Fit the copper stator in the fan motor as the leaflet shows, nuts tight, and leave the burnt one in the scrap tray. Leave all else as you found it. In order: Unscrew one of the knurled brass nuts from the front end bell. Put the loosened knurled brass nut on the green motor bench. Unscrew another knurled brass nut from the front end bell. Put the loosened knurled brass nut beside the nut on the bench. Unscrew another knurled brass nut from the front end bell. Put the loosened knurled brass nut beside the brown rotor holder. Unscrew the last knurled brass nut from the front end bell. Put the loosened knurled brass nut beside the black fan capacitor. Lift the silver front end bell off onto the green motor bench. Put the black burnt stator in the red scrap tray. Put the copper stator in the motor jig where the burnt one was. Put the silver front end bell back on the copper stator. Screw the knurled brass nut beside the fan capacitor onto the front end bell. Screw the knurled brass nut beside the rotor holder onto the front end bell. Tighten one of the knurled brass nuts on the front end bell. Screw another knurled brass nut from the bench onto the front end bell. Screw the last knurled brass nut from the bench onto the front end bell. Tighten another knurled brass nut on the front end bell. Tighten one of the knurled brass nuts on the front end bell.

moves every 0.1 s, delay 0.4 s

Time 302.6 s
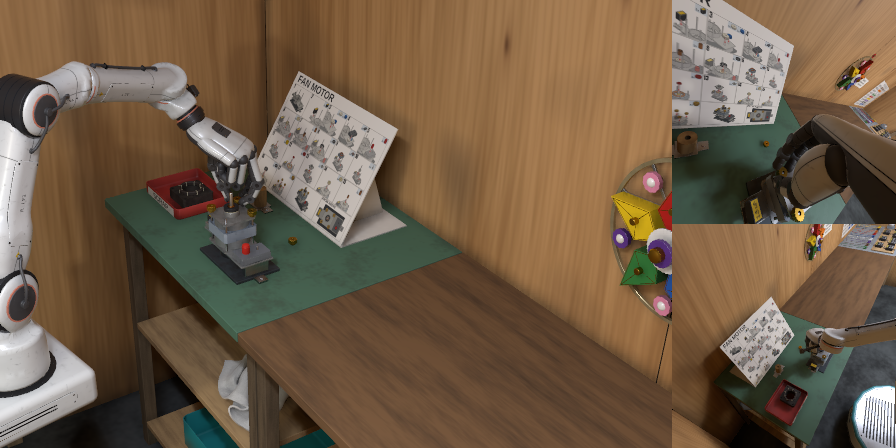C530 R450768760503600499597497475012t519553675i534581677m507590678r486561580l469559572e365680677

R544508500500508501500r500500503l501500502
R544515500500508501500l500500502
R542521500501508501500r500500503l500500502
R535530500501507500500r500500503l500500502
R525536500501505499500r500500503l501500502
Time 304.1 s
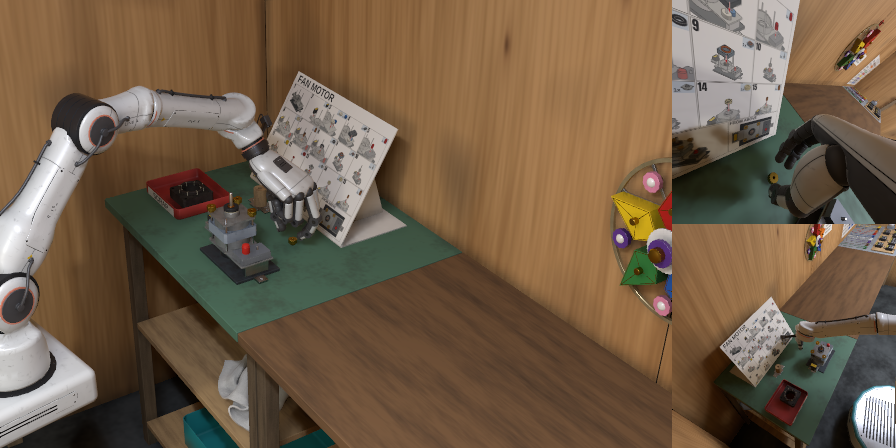C530 R482790761500600501589501455036t521538677i534595678m509595678r486557594l469556584e387697694

R497514502498499496500t500505500m500495500
R498515501498500497500t500504500i500496500m500495500
R499511499t500504500i500496500m500495500
R500505499t500504500i500496500m500495500
Rt500504500i500496500m500494500
Rt500505500i500496500m500494500
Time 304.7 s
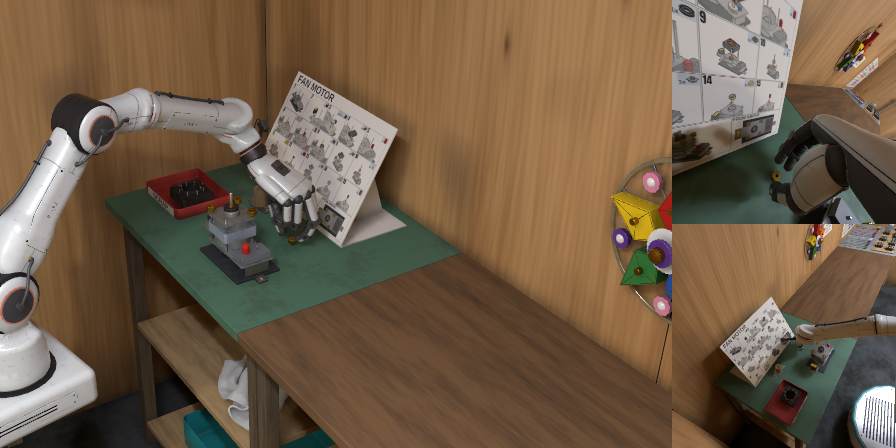C530 R481793761502600499590497456027t521543677i534592678m509591678r486557594l470556584e386697695

Rt500505500i500496501m500494500
Rt500503499i500496500m500499499
Rt500501499i500494500m500500499
Ri500494499
R500501498i500499500
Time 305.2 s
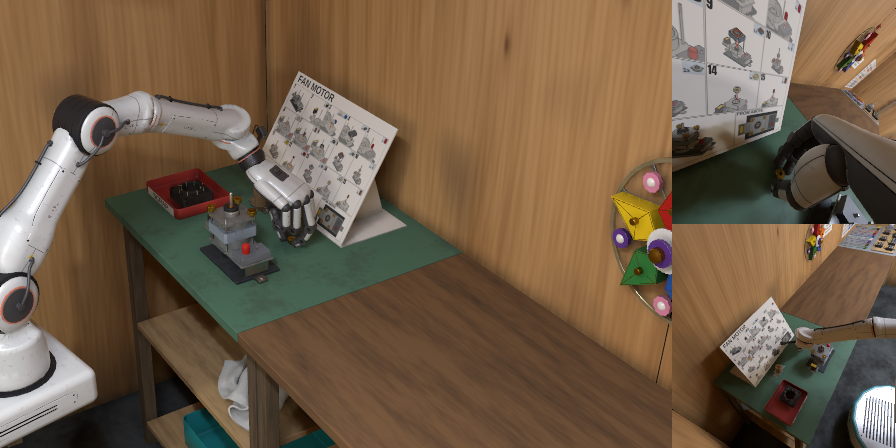C530 R481795761503600498589496456016t521547677i534586678m509583678r486557594l470556584e387698696

Rt501510497i499497498m500496498r500500498l500500499
Rt502519495i498494498m499492497r500500496l500500496
R500498499t503524492i498490496m499490495r500500496l501501496
R500493499t502522493r500500496l501501496
R500486499i497488495m500489495r500500496l501501497
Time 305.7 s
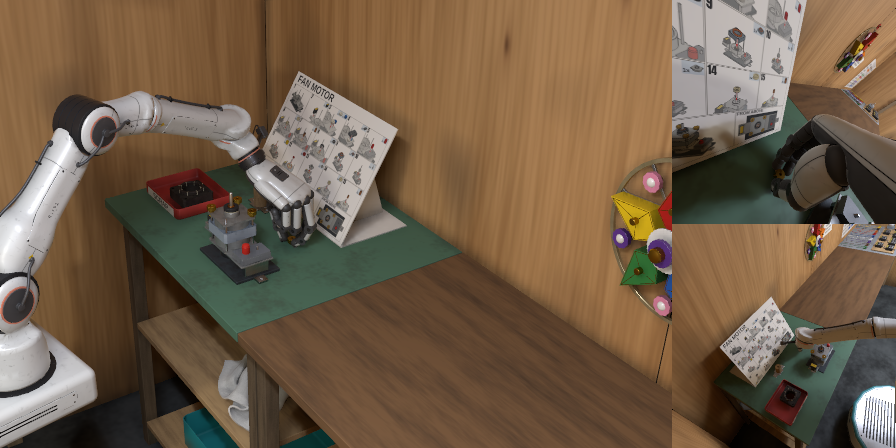C530 R481795761503600499589496455013t521547677i534580678m509582678r486557594l470556584e387698696

R499478498i497489496r500501496l501501497
R498468498m499490496r500501496l500501497
R496459497
R491454493r500501496l500501497
R485455488
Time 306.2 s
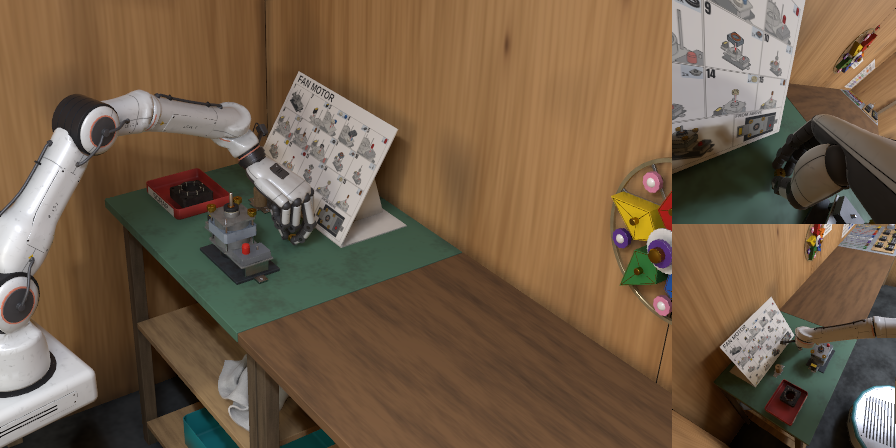C530 R481793761503600498589496455008t521551676i534580678m509581677r486557588l470557579e386697695

R479458484r499501497l500501497
R473462480
R469466477r499502498
R467469476
R466471476
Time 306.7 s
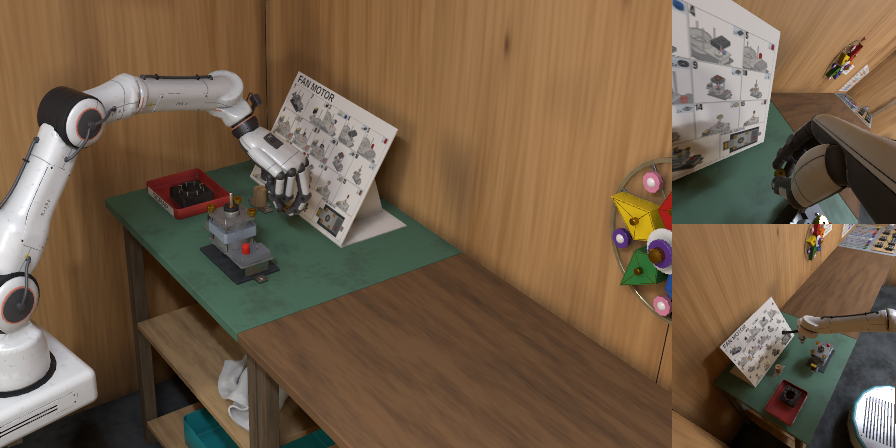C530 R477772758504600499589496455008t521551676i534580678m508580677r486559582l470558574e381691689

R466472475
R465474474
R466481475
R475505481
R485529488
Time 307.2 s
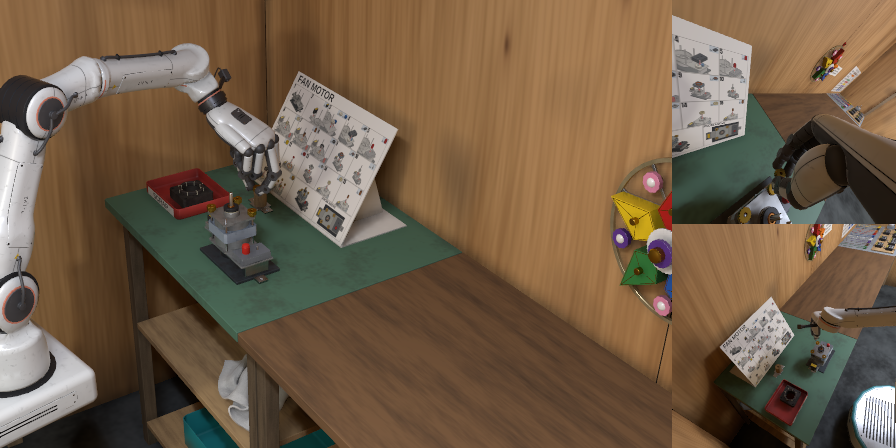C530 R461754747504600499589496456008t521551676i534580678m508580677r485560580l469559572e367680674

R493538495
R498532498
R500523499
R500516499
R500507499
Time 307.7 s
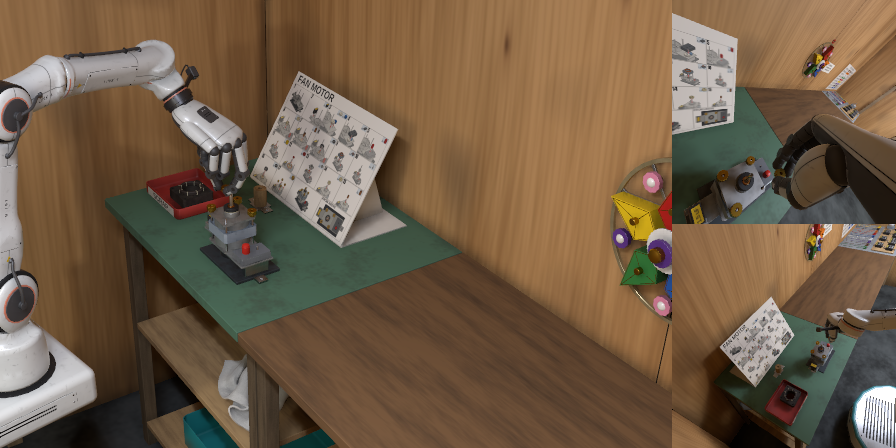C530 R446752737504600499589496456008t521551676i534580678m508580677r485560580l469559572e357675661

hold
hold
hold
R500501499
R500503499
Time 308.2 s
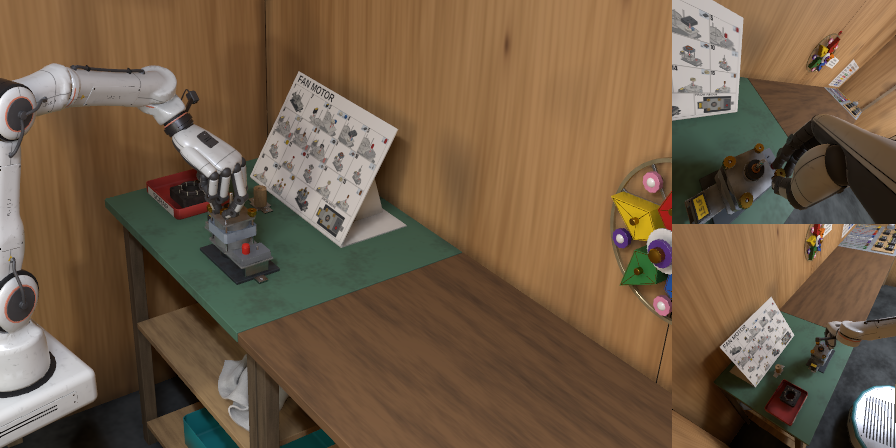C530 R445764736503600498589496455008t521551676i534580678m508580677r485560580l469559572e358676663

R500505499
R500504499
R500504499
R500504499
R499504499
R499504499t501520493r500501499
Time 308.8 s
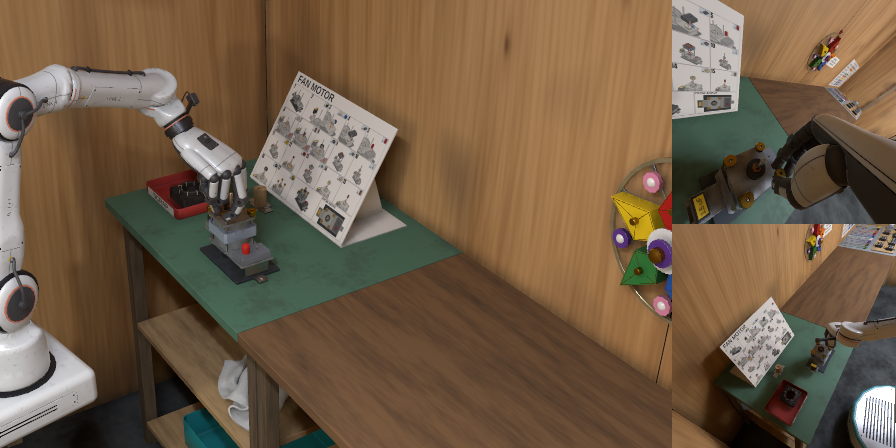C530 R446766736503600498589496455008t521551676i534580678m508580677r485560580l469559572e358676663

hold
hold
R500499499
hold
hold
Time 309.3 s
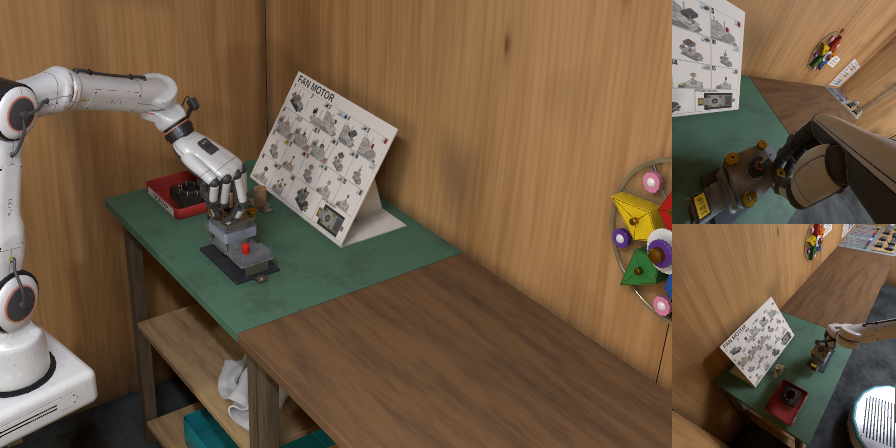C530 R446768736504600498589496456008t521551676i534581678m508581678r486560580l469559572e359676664

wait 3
R499499499t500510497i499494498m500495498
Rt500501500i500499500m500499500
Rt500499500i500501500m500501500
Rt500499500i500502500m500501500
R500499498501500502500t500498499i500502499m500502499
R501499497502499504500t500497500i500502500m500502500
R504499496t500492500i500510500m500510500r500500504l501498504
R507499495t500490501i500514500m500512500r500499506l500498504
R510500495i499510500r500495507l501497505
R512500496t501496500i499503500m501503500r500498507l501498507
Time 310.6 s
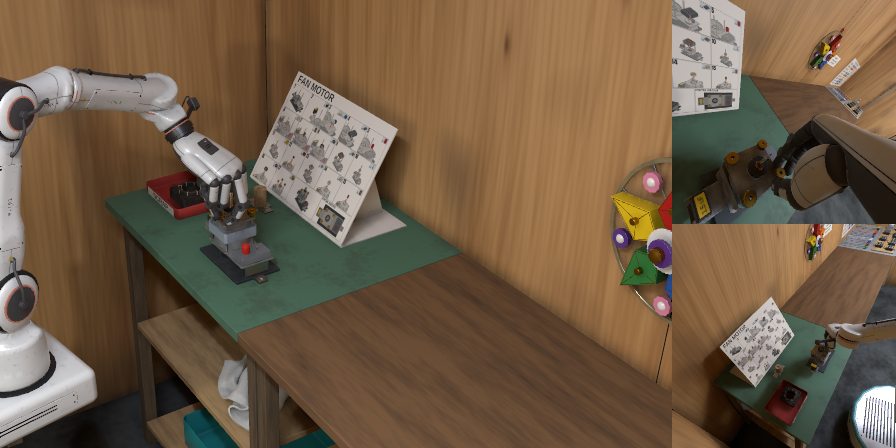C530 R446768736502600499589497455013t521549676i534584678m508583678r486561579l469559572e359676664

R512499500i500499500r500501505
R511499504r500501505l500500505
R513500504t503508499
R515500500t504511499l500500502
R512499495t502513498r500499502l501500501
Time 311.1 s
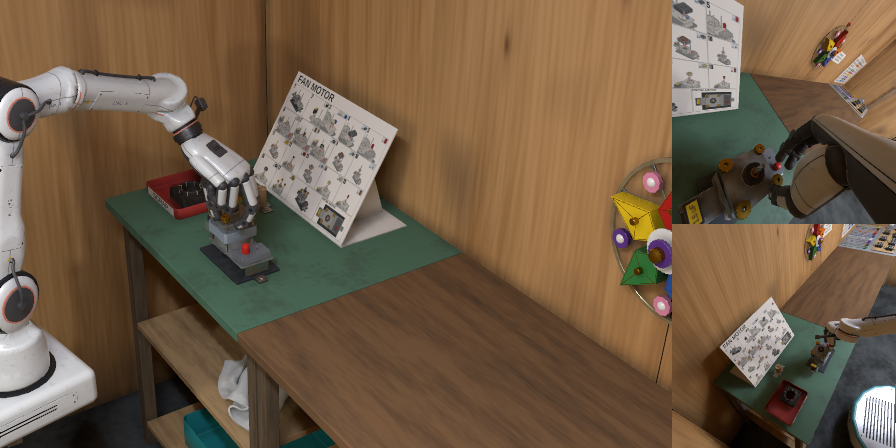C530 R449768735500600500590500456040t520534677i533596678m509595678r486557588l470555579e360676663

R507499490t499514498r500499501
R499499488t497509498
R493500487t494506499
R490500487t490502499
R489499489t488495501
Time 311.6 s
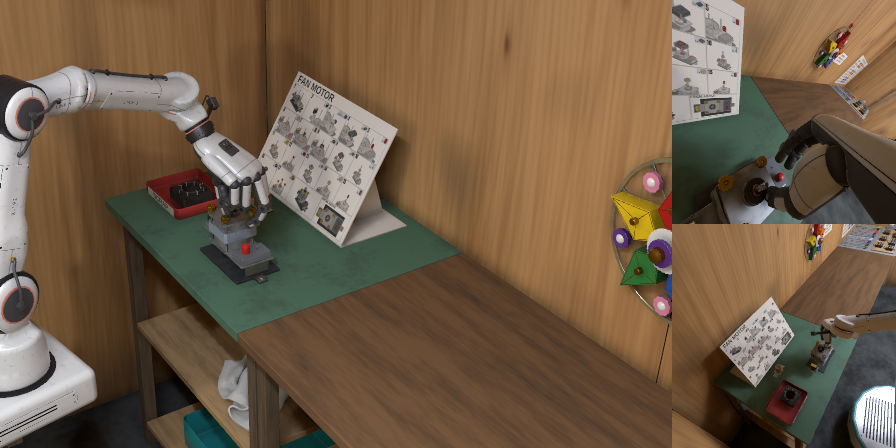C530 R455768736499600500590501456038t525536677i534595678m509595678r486558593l469555584e363677666

R486500493t490490502
R485500498t493487503
R488500504t497487502
R494500508t501491501
R501500509t504498500
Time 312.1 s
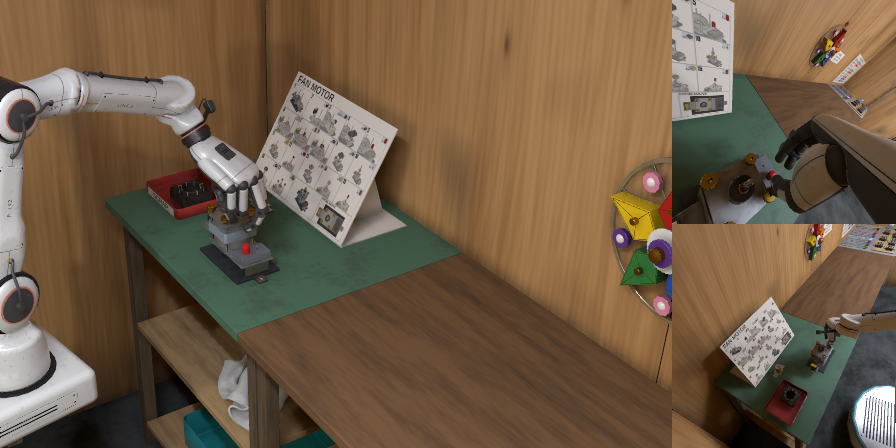C530 R453768730500600501590500456023t523551674i534595678m509595678r486557594l470555585e360676662

R506500509t505501500
R508500508
R510499508t506505500
R513499505t508508500
R515499500t507511499
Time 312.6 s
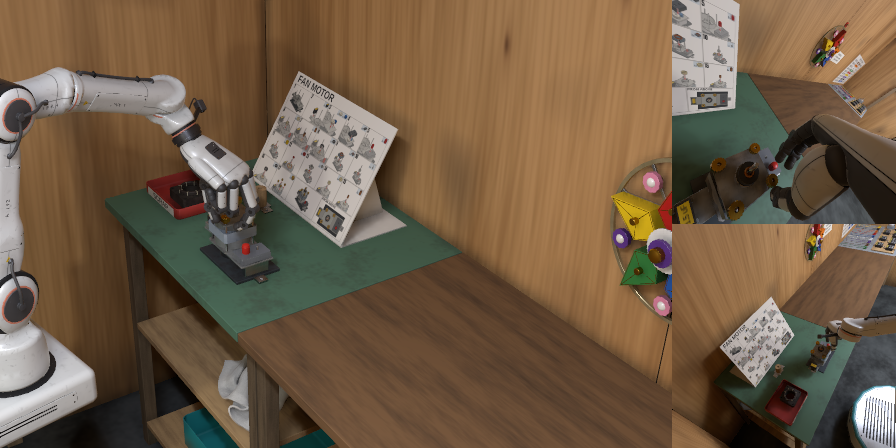C530 R449768733500600500590500456039t517535676i534595678m509595678r486557594l470555585e359676662

R512500494t504513498
R507500490t500512498
R499499488t497508499
R493499488t495504499
R491499488t492500500
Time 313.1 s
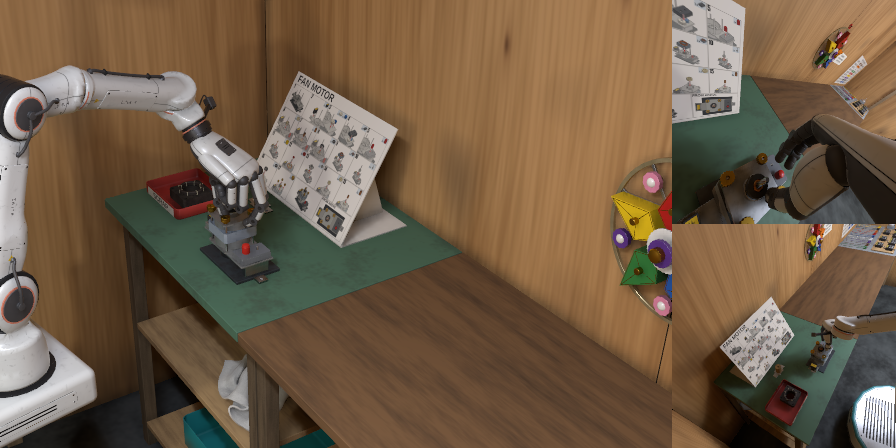C530 R454768736500600500590500456042t525532678i534595678m509595678r486557594l470555585e363677666

R489499489t490494501
R486501493t491490502
R484501498t492485503
R487500503t496483503
R493500507t500485503
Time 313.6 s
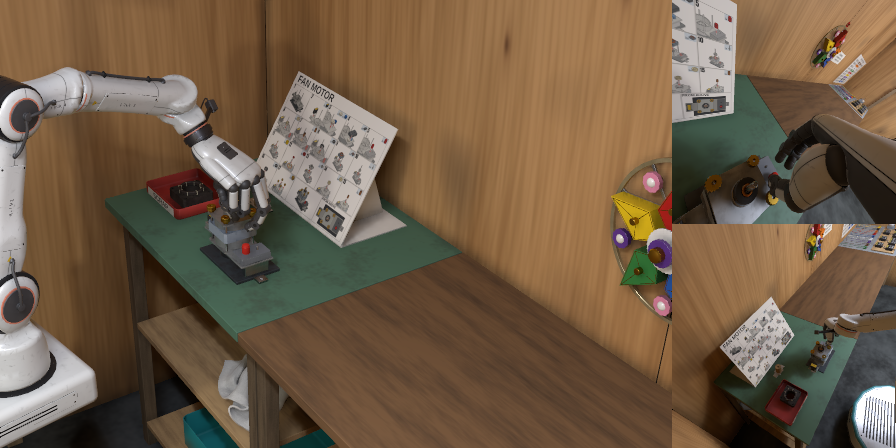C530 R454768732500600500590500456024t527550674i534595678m509595678r486557594l470555585e361676663

R501500509t503495501
R506500509t504502500
R505500505
Rt504506499
Rt505508499
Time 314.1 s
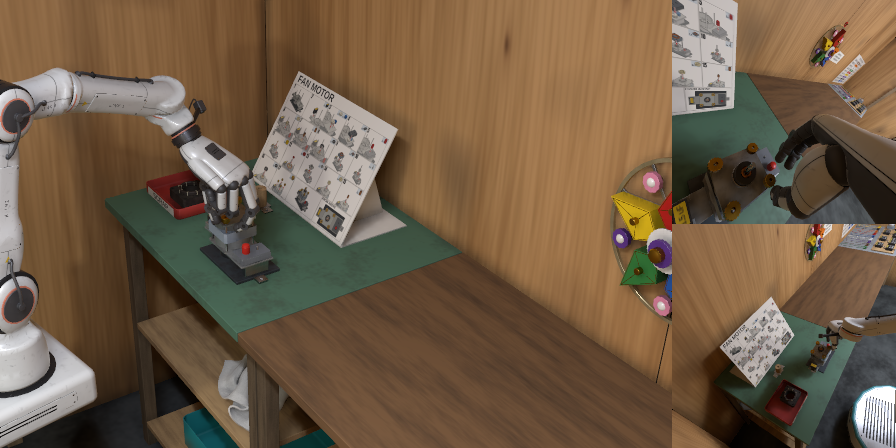C530 R449768732500600500590500456039t517535677i534595678m509595678r486557594l470555585e358675661

Rt506509499
R502499500
R505499503t506510498
R509499505t506511498
R514499503t506513498
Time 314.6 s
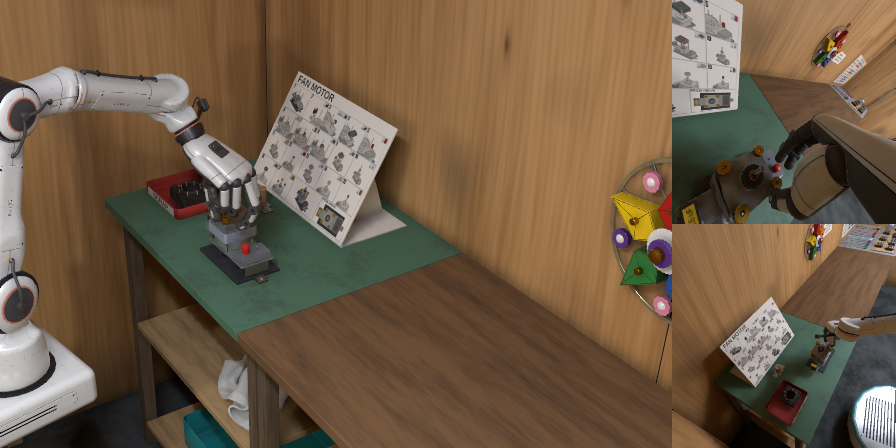C530 R450768734500600500590500456041t518532677i534595678m509595678r486557594l470555585e360676664

R516499499t503514497
R512499494t500513497
R506499490t497507498
R498499489t497497501
R493499489t497493502
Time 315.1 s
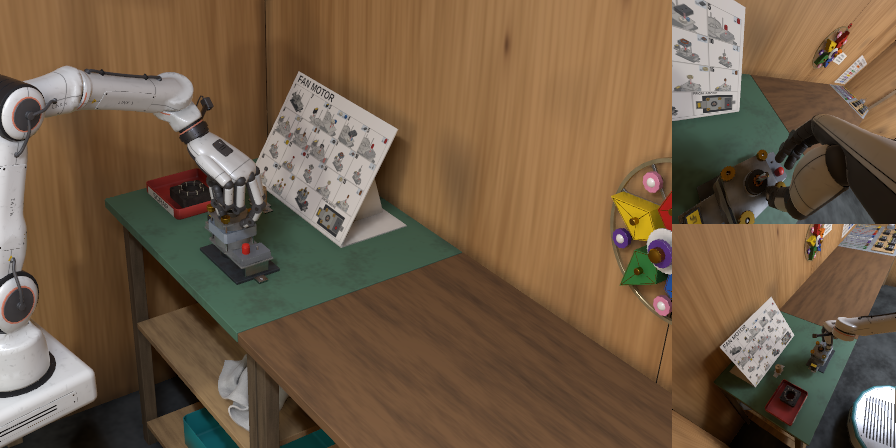C530 R453768736500600500590500456040t525534677i534595678m509595678r486557594l470555585e362677666

R490500489t496490502
R489500490t493487503
R486501494t492484503
R483501498t491480504
R485500504t494477504
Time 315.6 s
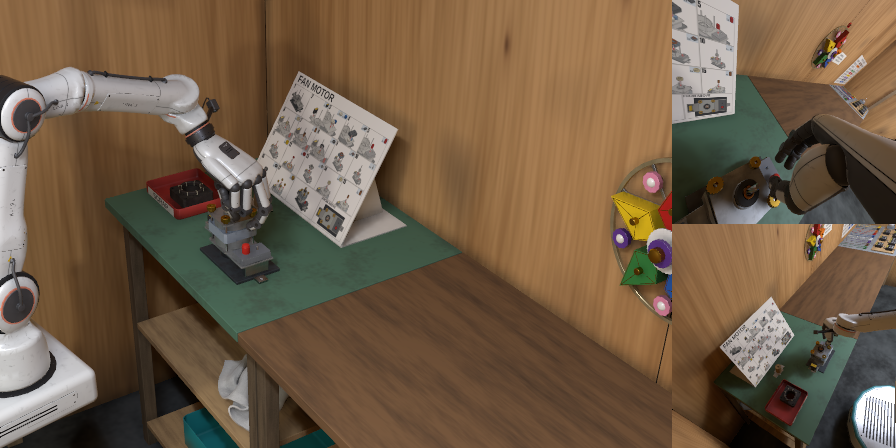C530 R455768732500600500590500456025t527548674i534595678m509595678r486557594l470555585e361676664

R492500508t499483502
R501500509t502500500
R506500510t504507499
R508500509t504509499
R509499507t503507499
